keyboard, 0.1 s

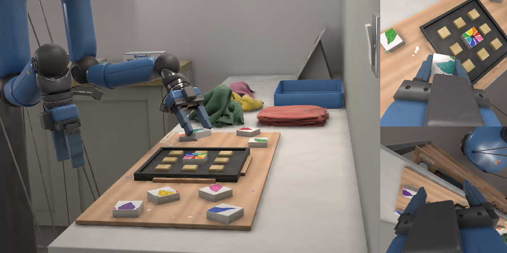R -289 352 1327, 10 99 -3, -50 7 86, 94. L 4 377 1679, 37 75 -55, -83 0 -55, 53. Base. Camera 459, -1 22 98, 100 5 0

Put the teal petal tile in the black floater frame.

L> d1 f1 s7 q4 x9
